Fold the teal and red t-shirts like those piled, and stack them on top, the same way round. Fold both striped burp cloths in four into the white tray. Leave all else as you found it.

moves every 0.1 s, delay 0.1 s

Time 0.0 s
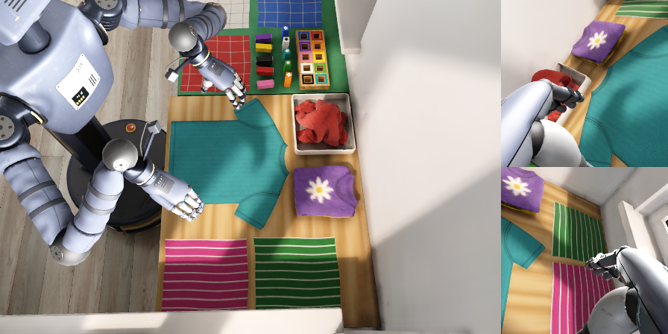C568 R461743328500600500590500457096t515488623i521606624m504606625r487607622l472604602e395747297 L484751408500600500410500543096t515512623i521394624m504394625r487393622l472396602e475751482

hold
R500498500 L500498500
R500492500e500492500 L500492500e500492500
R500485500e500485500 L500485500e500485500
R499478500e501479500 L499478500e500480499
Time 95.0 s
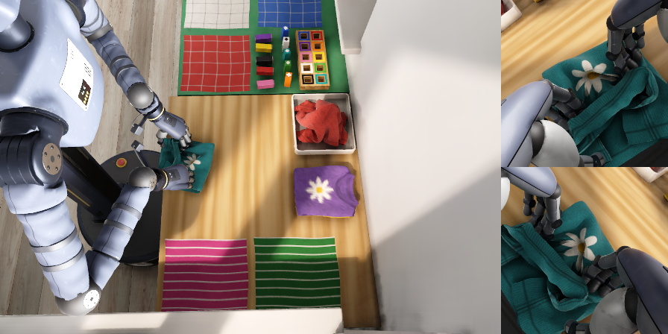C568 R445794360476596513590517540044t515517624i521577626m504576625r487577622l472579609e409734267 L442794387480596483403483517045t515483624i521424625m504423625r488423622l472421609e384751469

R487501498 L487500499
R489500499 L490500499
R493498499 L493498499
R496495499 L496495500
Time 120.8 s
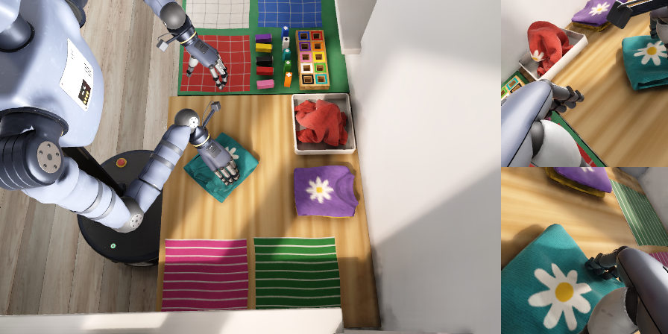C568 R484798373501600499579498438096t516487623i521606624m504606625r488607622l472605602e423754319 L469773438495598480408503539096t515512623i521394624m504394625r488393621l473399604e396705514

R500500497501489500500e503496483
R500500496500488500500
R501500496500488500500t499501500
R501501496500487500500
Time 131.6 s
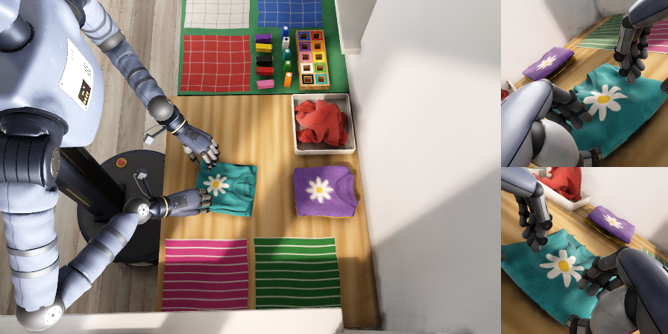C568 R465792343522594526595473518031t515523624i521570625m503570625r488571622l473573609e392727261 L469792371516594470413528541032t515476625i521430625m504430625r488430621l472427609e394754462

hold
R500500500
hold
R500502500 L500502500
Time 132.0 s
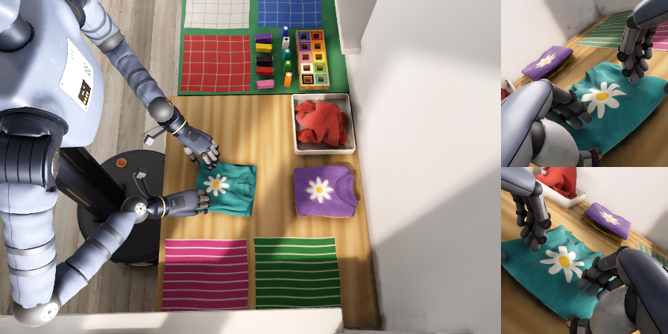C568 R465793343523594525595472515031t515523624i521570625m503570625r488571622l473573609e389729262 L469793371515594470413527541032t515476625i521430625m504430625r488430621l472427609e394754462

R500505501 L500505500
R500507501 L500507500
R500508500 L500507501
R500507500 L500507501
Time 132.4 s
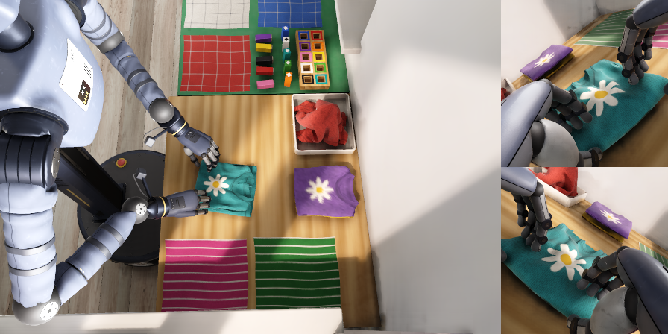C568 R465795343523594525595472515031t515523624i521570625m503570625r488571622l473573609e389730263 L469795371515594470413528541032t515476625i521430625m504430625r488430621l472427609e394754462

R500507500 L500508500
R500505500 L500506500
R500503500
hold
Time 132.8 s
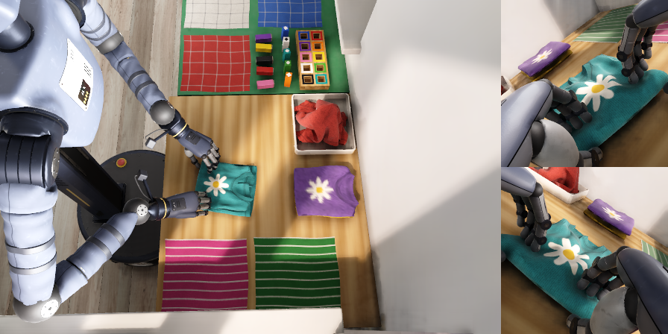C568 R465798343523594525595472515031t515523624i521570625m503570625r488571622l473573609e388731264 L469798371515594470413527541032t515476625i521430625m504430625r488430621l472427609e393754461

hold
Rm501500500
Rt500503500i500499500m501497500r500496500l500497500 Lt500496500i500503500m500503500r500503500l500503500
R501500499501500497500t500504500i500497500m500495500r500494500l500495500 L501500500499500497500t500494500i500505500m500505500r500505500l500505500
R502500499501500493500t500504500r500494500l500495500 L502501500497500493500m500505500l500505500
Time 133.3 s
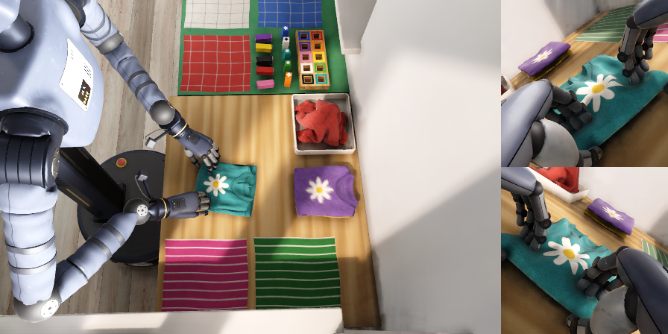C568 R465798343524594525595472515029t515525624i521570625m504569625r488568622l472571609e388731264 L469798371516594470413528541028t515474625i521431625m504431625r488431622l472429609e393754461

R501500499501500491500t500504500i500497500m500495500r500494500l500495500 L502501501496500492500t500495500i500505500m500505500r500505500l500505500
R501500499501501490500t500504500i500497500m500495500r500494500l500495500 L501500501496500492500t500495500i500505500m500505500r500505500l500505500
R502500499502501490500t500504500m500495500r500494500l500495500 L502500501496500491500t500495500i500505500m500505500r500505500l500505500
R502500499502500491500t500504500i500497500m500495500r500494499l500495500e479507515 L502501501496500491500t500495500i500505500m500506500r500505500l500505500
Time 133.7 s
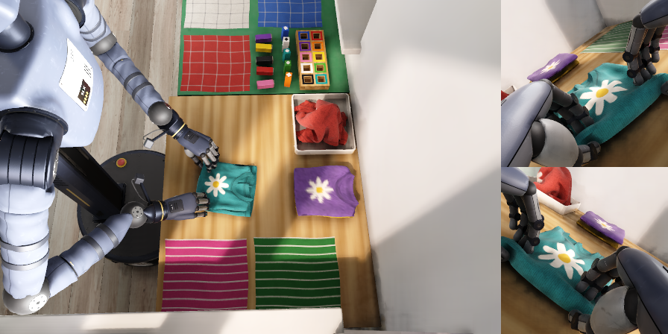C568 R466798343536589527590459514019t515530624i521566625m504562625r488561622l472564609e380733268 L470798371527589464417540539016t515468625i521437625m504437626r488438622l472436609e388754460

R502500498501500491500t500504500i500497501m500495500r500494499l500495500 L503501501496500492500t500495500i500505500m500506500r500505500l500505500
R502501498501500491500t499504500i500497501m500495500r500494500l500495500 L503501501496500492500t499494500i500506500m500506500r500505500l500505500
R502502498501500491500t499504500i500496500m500494500r500495500l500495500 L503501501496499491500t499494499i500506499m500507499r500505500l500505500
R501501498501500491500t499505500i500494500m500494500r500495500l500495500e491504512 L502501501496499492500t499492499i500507499m500507499r500505500l500505500
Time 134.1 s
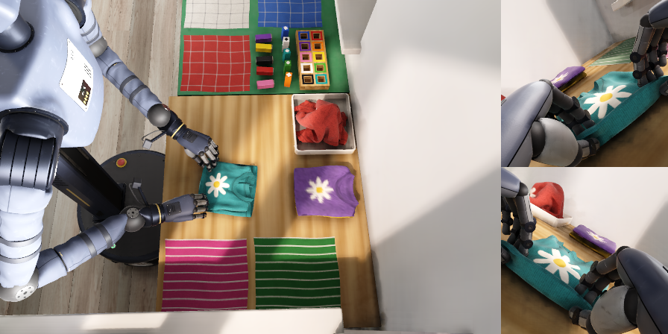C568 R467798342548583529584447513011t516534624i521562626m504557626r488554622l472558609e371736275 L472798372538583459423553536008t516465625i521442626m504443627r488444622l472442609e381755456

R501500499501500494500t499505500i500494500m500493499r500494500l500495500 L500502501498500495500t500497499i500508499m500508499r500505500l500506500
Rt499506500i500494500m500492499l500495500e499501503 Lm500508498r500506500l501506500
R501501500t499507499i500492499m500492498l501495500 Li500509498m501504498r500506500l501505500
Rt500503499i500492499m501496498 Lt500489497i499506498m501505497
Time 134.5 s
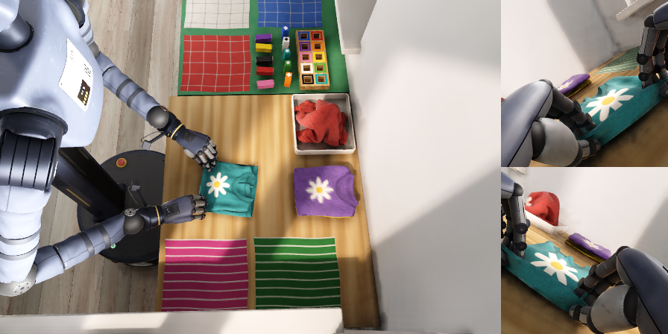C568 R468798342553579530580442512005t515535626i521557626m503553627r487548622l472552609e369737278 L472798372543579457427559535006t516467626i522445627m503447627r487450622l472449610e375754451

Ri500491499 Lt501476492i498512495m501508496
Rt500506498m501495498 L500501500t503465485i498517492m501511494
Rt501519495i499491497m500493497 Lt504462482i498520490m501513493
Rt502531488i498487494m501490495 Li496520491
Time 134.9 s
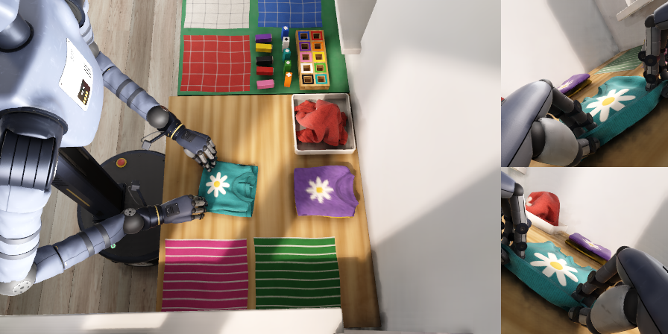C568 R468798342553579530580442512004t516533626i522552626m504552627r487547622l473549609e368737279 L472798372543579457427559535003t517464625i525446626m505446627r487452623l473451609e375754451

Rt504540481i497482491m501487493
Rt504540481i498481491
hold
Rt504538482
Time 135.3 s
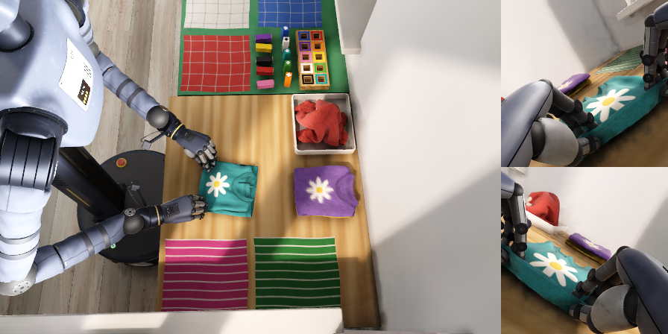C568 R468798342553579530580441512002t515536625i521554627m501552627r487548622l473549609e368737279 L472798372543579457427559535003t517464625i525446626m505446627r487452623l473451609e375754451

Rt505538482i499478490m504487493
R501499499 L501499500
R501495499500500501500 L501495500500500501500
R501491500500500502500m502486493 L501490500500500502500
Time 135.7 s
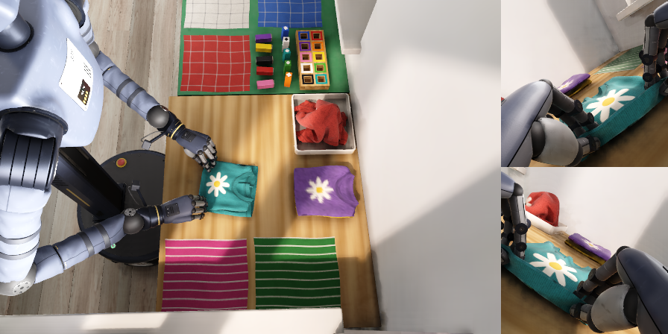C568 R468797341553579530580442512001t515536625i521555627m503552627r487548622l473549609e368737279 L472797372543580457427558535003t517464625i525446626m505446627r487452623l473451609e375754451

R501488501500500502500 L502487500501500502500
R502485501499500502500 L502486500501500502500e514500515
R502484500499500502500 L502484500501500502500
R504482500500500502500 L503483500501500502500
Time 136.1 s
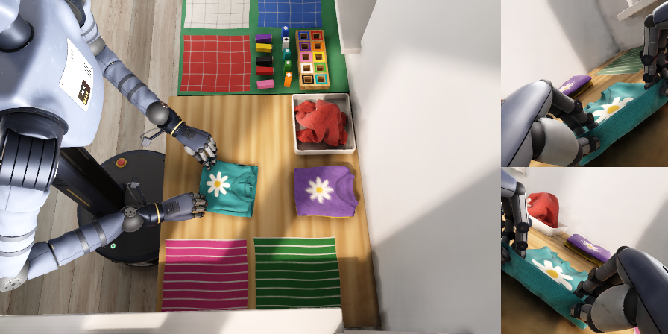C568 R468792342551581529582444513001t515536625i521554627m502552627r487548622l473549609e364737281 L472792372541581458425556535003t517464625i525446626m505446627r487452623l473451609e379754456

R505481500500500503500 L504481499501500503500
R507479498500499504500 L506478497502499504500
R508477497499498505500 L507476497502499505500
R510474497499498506500 L508474497502499505500
